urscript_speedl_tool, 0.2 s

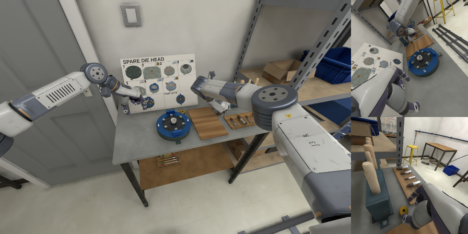R 256 485 580, 23 89 39, 86 0 -51, 22, tips 15 21 124, 15 73 126, 7 43 74, -10 40 66, -22 39 59. L -183 401 477, 0 100 0, -89 0 -46, 42, tips 15 -8 124, 15 -85 125, 6 -44 74, -10 -41 66, -21 -39 60. Base. Head 0 43. Camera 1380, 0 68 73, 100 0 0

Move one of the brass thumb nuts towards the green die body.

speedl(in_tool([0.000, 0.000, 0.010, 0.00, 0.00, 0.00]), a=5) # right
rq_move(195) # right
set_thumb([0.000, 0.000, 0.000]) # right
set_index([0.000, 0.000, 0.000]) # right
set_middle([0.000, 0.000, 0.000]) # right
set_ring([0.000, 0.000, 0.000]) # right
set_little([0.000, 0.000, 0.000]) # right
speedl(in_tool([0.000, 0.000, 0.000, 0.00, 0.00, 0.00]), a=5) # left
rq_move(144) # left
set_thumb([0.000, 0.000, 0.000]) # left
set_index([0.000, 0.000, 0.000]) # left
set_middle([0.000, 0.000, 0.000]) # left
set_ring([0.000, 0.000, 0.000]) # left
set_little([0.000, 0.000, 0.000]) # left
set_base([0.000, 0.000, 0.00])
set_head([0.00, 0.00])
